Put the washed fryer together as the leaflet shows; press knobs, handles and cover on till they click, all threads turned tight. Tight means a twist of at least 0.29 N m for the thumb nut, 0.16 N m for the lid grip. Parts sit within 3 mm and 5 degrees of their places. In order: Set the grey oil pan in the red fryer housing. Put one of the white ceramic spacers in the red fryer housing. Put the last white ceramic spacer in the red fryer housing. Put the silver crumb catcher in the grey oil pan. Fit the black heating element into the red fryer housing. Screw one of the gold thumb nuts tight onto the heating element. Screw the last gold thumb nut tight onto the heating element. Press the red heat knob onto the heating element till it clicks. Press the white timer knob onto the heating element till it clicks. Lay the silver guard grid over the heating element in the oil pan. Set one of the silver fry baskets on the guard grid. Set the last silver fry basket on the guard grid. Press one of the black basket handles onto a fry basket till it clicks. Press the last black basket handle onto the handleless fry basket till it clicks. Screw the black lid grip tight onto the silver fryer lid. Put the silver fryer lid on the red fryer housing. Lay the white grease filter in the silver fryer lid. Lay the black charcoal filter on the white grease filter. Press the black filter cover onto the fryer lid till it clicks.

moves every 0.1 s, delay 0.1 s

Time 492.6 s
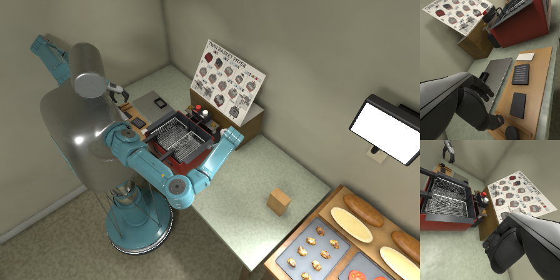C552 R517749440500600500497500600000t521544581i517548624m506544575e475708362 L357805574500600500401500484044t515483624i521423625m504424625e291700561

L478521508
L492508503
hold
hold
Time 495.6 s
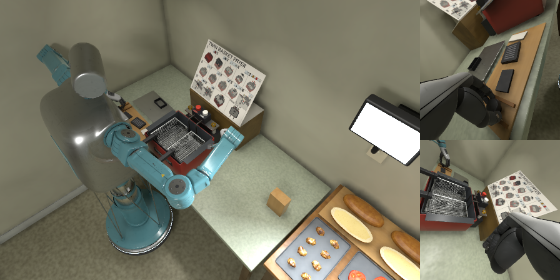C552 R517749440500600500497500600000t521544581i517548624m506544575e475708362 L350824577500600500402500482026t515474624i521433625m504433625e292714562

Lt501484496i499511497m500506498
L500498500i500512497
L500495500
L500487500
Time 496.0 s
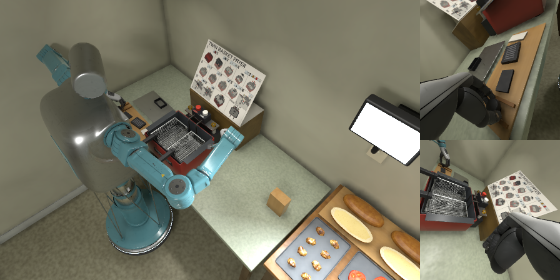C552 R517749440500600500497500600000t521544581i517548624m506544575e475708362 L350823577500600500402500482025t515474624i522433625m504433625e292713562

L500480500
L500474500
L500473499
L501483499
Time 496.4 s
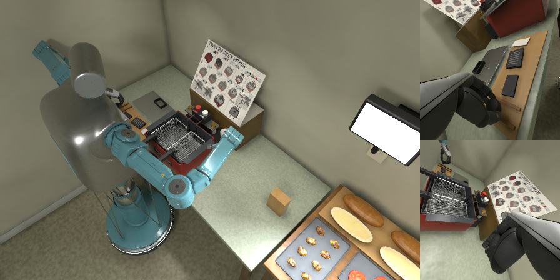C552 R517749440500600500497500600000t521544581i517548624m506544575e475708362 L349814577500600500402500482025t515474624i522433625m504433625e291707561

L501494500
hold
Lt502483495m501505498
L501500501
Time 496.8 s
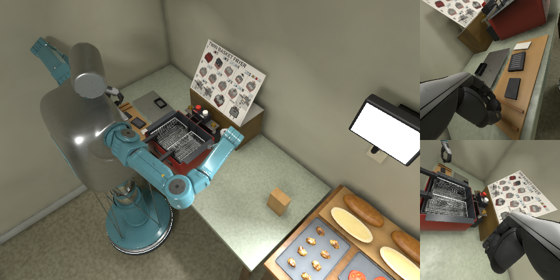C552 R517749440500600500497500600000t521544581i517548624m506544575e475708362 L350811577500600500402500482025t515474624i522433625m504433625e291703560

L506498505500496500500
L513496512500491500500
L525495520500484500500
L534496527500478500500
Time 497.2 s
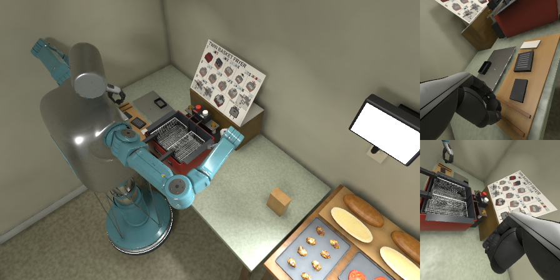C552 R517749440500600500497500600000t521544581i517548624m506544575e475708362 L353810580500600500404500473025t515474624i522433625m504433625e290704560

L543498529500475499500t503482495i498512497m500506498
L547501526500473500500t503480494i498514496m500507498
L551503514501473500500t503478493i499515495m500508497
L553503502501472500500t503477493i499516495
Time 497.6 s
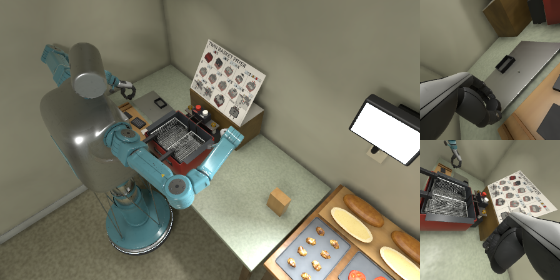C552 R517749440500600500497500600000t521544581i517548624m506544575e475708362 L372810591500600499420499440025t515473624i521433625m504433625e295715564

L552504488501472500500e537543512
L549506477501473500500
L543512471500474500500
L539515471500476500500
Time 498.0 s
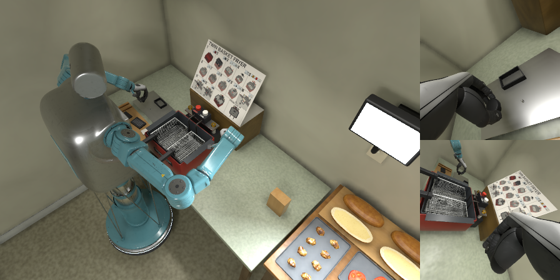C552 R517749440500600500497500600000t521544581i517548624m506544575e475708362 L393812585500600500449500414025t515474624i521433625m504434625e311732570

L524512481500484500500
hold
L499501499501499500500
L499500500
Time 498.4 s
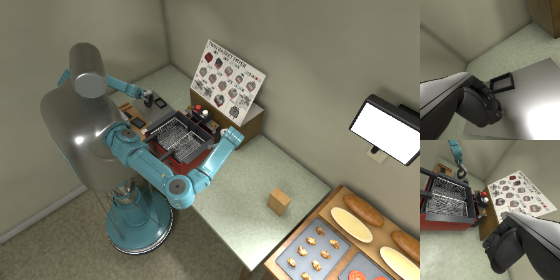C552 R517749440500600500497500600000t521544581i517548624m506544575e476708362 L402816578500600500467500406025t516474624i521433625m504434625e324745568

hold
hold
hold
L500501500499500501500
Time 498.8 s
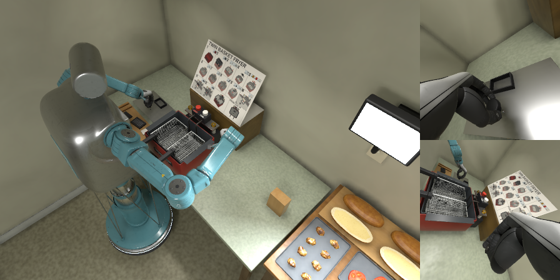C552 R517749440500600500497500600000t521544581i517548624m506544575e475708362 L402816578500600501466501406025t516474624i521433625m504434625e324745568

L501503500
L501506500
L500509500
L499510500
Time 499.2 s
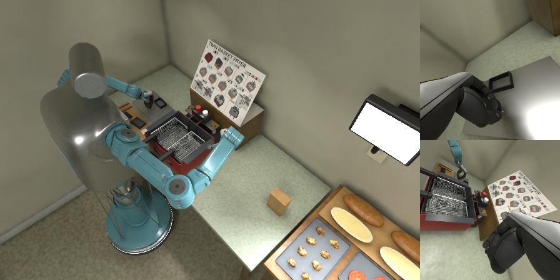C552 R517749440500600500497500600000t521544581i517548624m506544575e475708362 L402818578499600500466499406025t516474624i521433625m504434625e325746568

L500509500
L500508500
L500505500
hold
